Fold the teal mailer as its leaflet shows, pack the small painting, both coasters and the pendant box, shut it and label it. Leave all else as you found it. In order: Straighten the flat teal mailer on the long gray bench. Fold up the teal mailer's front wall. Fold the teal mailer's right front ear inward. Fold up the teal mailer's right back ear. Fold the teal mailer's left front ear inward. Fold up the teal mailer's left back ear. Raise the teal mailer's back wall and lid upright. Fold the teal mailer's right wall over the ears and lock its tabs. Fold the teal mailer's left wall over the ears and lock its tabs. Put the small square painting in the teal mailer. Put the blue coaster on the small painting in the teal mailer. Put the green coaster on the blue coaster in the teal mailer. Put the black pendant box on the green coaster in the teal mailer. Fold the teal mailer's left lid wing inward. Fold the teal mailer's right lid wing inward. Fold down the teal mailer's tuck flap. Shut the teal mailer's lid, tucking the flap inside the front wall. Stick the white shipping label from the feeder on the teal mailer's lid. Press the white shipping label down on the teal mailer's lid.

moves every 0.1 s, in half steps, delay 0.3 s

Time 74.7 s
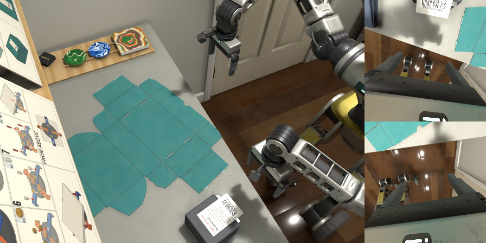C556 R542718461500600500447500585110e594650511 L567727355500600500447500585110e626687316

hold
R500494500 L500494500
R500480500e500482500 L500480500e500482500
R500464500e500464500 L500464500e500464500
R500454500e500456500 L500452500e500454500
R500450500e502456499 L500450500e500454500
R500456500e502458499 L500456500e500458500
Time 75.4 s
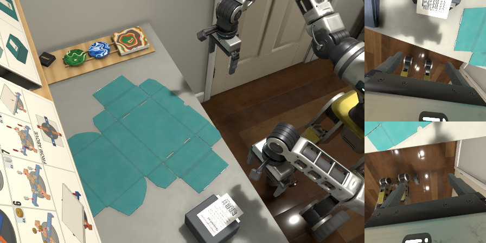C556 R542715461500600500447500585110e594649511 L567724355500600500447500585110e626686316

R500464500e500462500 L500464500e500462500
R500476500e496466501 L500476500e502470499
L500492500
hold
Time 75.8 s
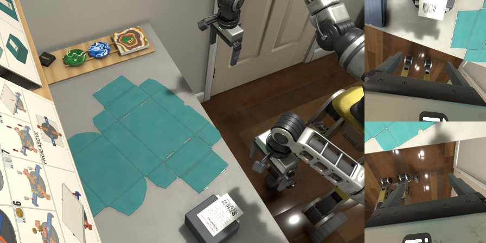C556 R542705461500600500447500585110e594639510 L567714355500600500447500585110e626676316

hold
hold
hold
hold
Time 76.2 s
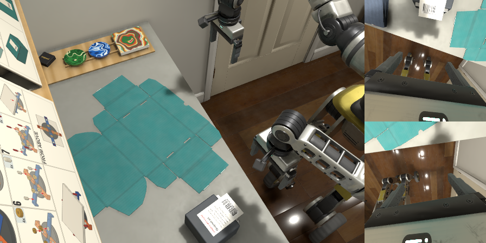C556 R542703461500600500447500585110e593635511 L567712355500600500447500585110e626672316

R500500500 L500500503503500500500
L499500511507500502500
L500502521511500501500e502500496
L501502531518502500500e503496495
L500500540525500502500e505502493
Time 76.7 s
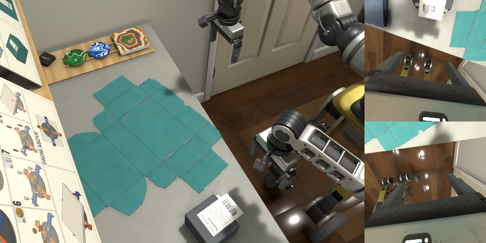C556 R542703461500600500447500585110e593635511 L567712355500600501447499585110e626672316

L501498547531500502500e508508491
L502496557537498503500e509510489
L500488564541496501500e508506491
L501478568547494502500e511510488
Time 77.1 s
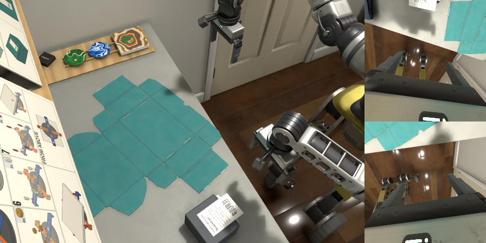C556 R542703461500600500447500585110e594635511 L567712361499599514447487584110e627672315

L501468574551492501500e512510487
L499456575555488500500e512510487
L497442569561484497500e515514484
L491428563564480495500e514510485
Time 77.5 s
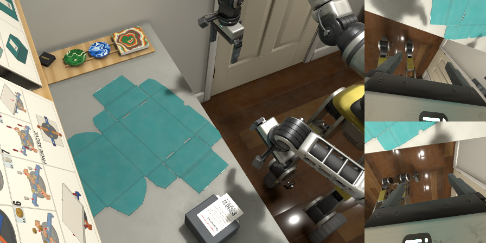C556 R542703461500600500447500585110e593635511 L567709375497590544445462575110e629674313

L486418554567476492500e514510485
L480410541569472488500e520516483
L470404521571466484500e521516482
L460404500571462478500e520516483
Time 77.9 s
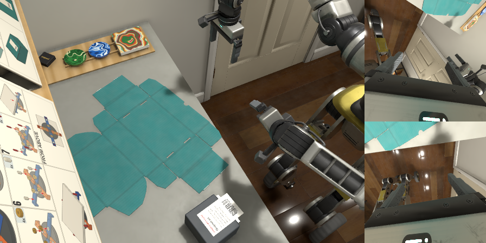C556 R542703461500600500447500585110e594635511 L567697390491562578437436544110e632676310

L450410480571458472500e518514484
L442420458570454468500e522518483
L436438439570454458500e519516486
L438456432572456448500e516514488
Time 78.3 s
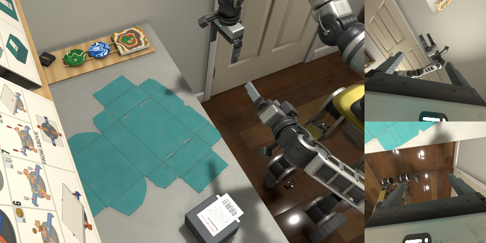C556 R542703461500600500447500585110e594635511 L560677396473518595424436490110e636679306

L445476437575462434500
L453496440580470425500
L460518445579474420500
L469542453577476417500e510516496
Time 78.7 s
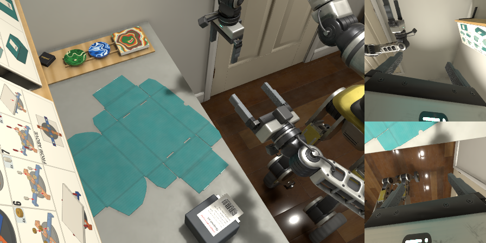C556 R542703461500600500447500585110e594635511 L547662384441484579423481439110e640682303

L483552462575478416500e510514496
L495558470574480414500e506498495
L503568463564474415500
L509590452548468415500
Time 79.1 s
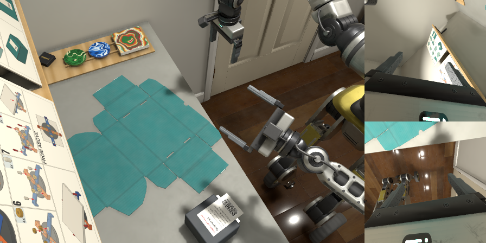C556 R542703461500600500447500585110e594635511 L538666372417487554450561438110e642685302

L522604443534464417500e511472488
L539608442527460421500e509466489
L553600446522460425500e514472488
L566590448518460429500e511476491
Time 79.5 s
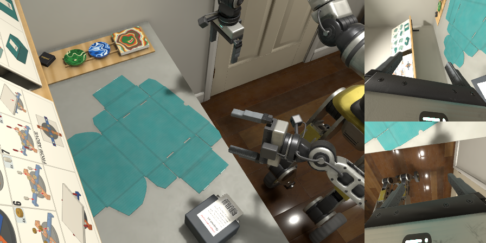C556 R542703461500600500447500585110e594635511 L538682363410523538514596474110e644684300

L576578453513460433500e511476491
L582568457511462437500e508476493
L586554462508464442500
L587542466504466446500
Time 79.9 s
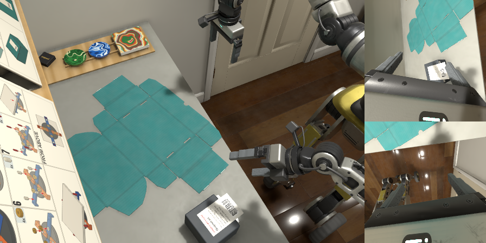C556 R542703461500600500447500585110e593635511 L550704351427566520567574504110e647678298

L583530470500470452500
L578522474499474456500e506484495
Re498498501 L571516478498478462500e506482498
L562510480498480467500
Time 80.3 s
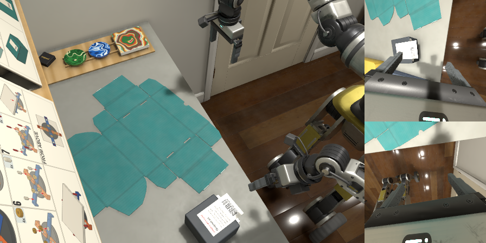C556 R542703461500600500447500585110e594636511 L569716343459591509588537530110e650674296

L552506484496482471500
L543502489496486477500
L533500492497492484500
L523498493498494489500
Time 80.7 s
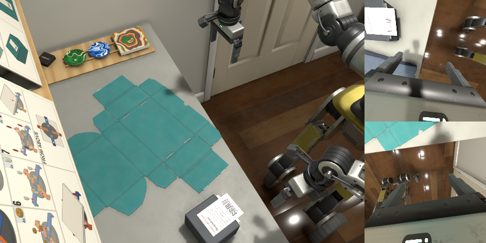C556 R542703461500600500447500585110e593635511 L585720338486599503588511546110e651671295

L512498495
hold
hold
hold
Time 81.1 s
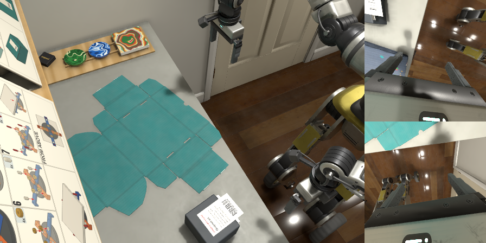C556 R542703461500600500447500585110e593635511 L592720335499600500585501553110e652670295

hold
R500504500499500498500
R500508503496500498500
R501514504492498497500e500526516
R501520502489496496500e498540523
R503528497488494495500e496546522
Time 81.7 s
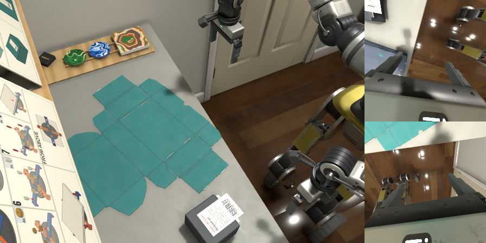C556 R542703461500600500447500585110e593636511 L593720335500600500585500553110e652670294

R503534492486492493500e493556522
R504538483483490493500e489568520
R505542472481486493500e481578514
R507546459479482491500e474582507 L500500500
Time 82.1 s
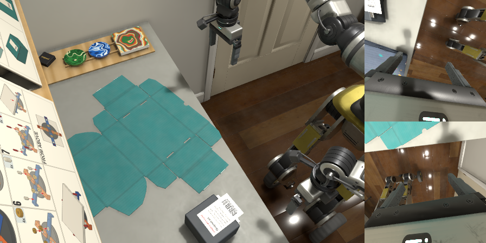C556 R543707462504600492445509583110e593643515 L593720335500600500585500553110e652669294

R508548445479476491500e468584496
R511546430481470493500e460584482
R514540416482466494500e452582470 Le501502502
R518534405483460499500e446574457
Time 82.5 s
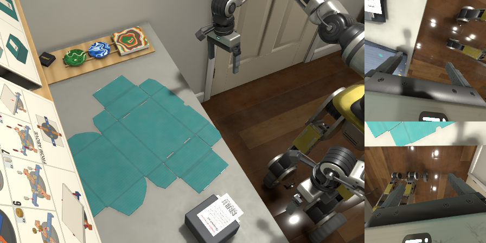C556 R544716456511597478437524574110e589660518 L593720335499600500585500553110e652669294

R520526395486456502500e442562442 Le501494502
R525514388487452503500e436550426
R528506388490448506500e438534419
R530500392494448511500e439520412
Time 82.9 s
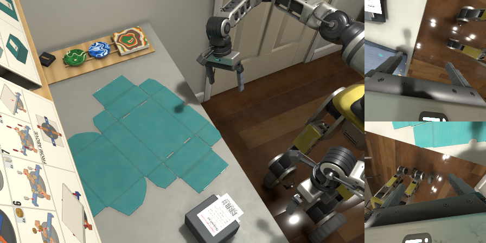C556 R547726438522593469422535552110e579677512 L593720335500600500585500553110e652670294

R531494399498448515500e445508410
R532488409500448518500e451490407
R530486416503450521500e458478409
R526484427507454523500e465470408
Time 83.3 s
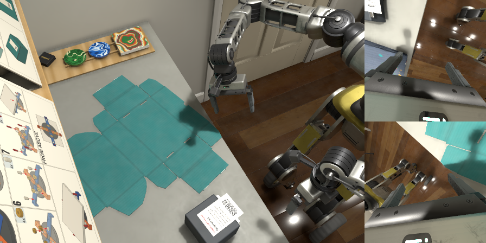C556 R553728413529592473407534515110e565686494 L593720335500600500585500553110e652669294

R523484438507458523500e474464419
R519484449507462523500e483464425
R517484459508466522500e489464435
R512486465507472520500e492460446
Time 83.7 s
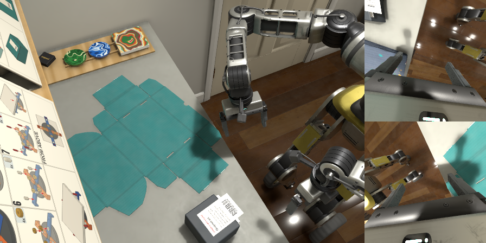C556 R559725395522597486404519479110e555682473 L593720335500600500585500553110e652669294

R507488475507478518500e496468456
R506490482506484513500e500480466
R502492487504488510500e500480479 L498498501500500500500
R502498493502494506500
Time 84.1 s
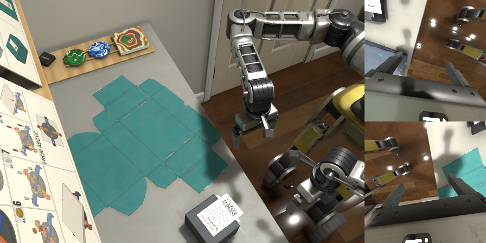C556 R563721385508600496411505455110e552673459 L593720335500600500585501553110e652669294

L500500500
hold
hold
hold
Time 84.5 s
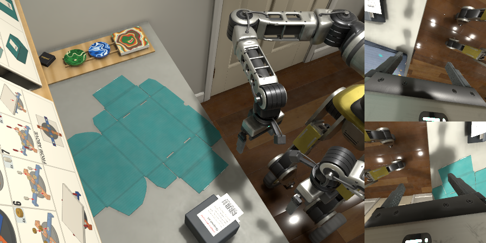C556 R563720382500600500415500447110e552669453 L593720335500600500585500553110e652668295

B500500495
B500500487
B500500477
R500500503 L498500501 B500500469
B500500461
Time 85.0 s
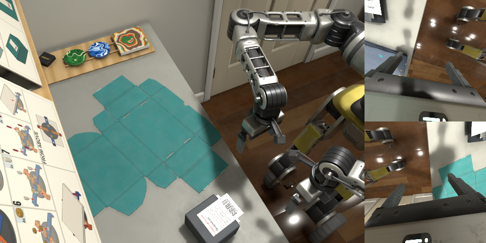C556 R563720383500600500415500448110e553669453 L592720336500600500585500552110e652669295

B500500453
R498500501 B500500446
B500500440
L498500501 B500500435
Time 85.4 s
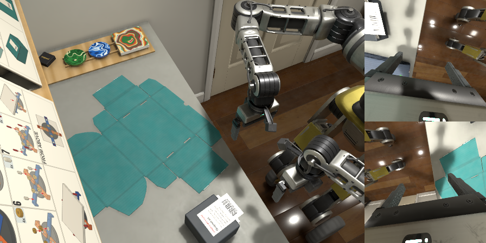C556 R561720394500600500410500457110e557669464 L584720344500600500590500543110e641669297

B500500430
B500500425
L501500502 B500500422
B500500421
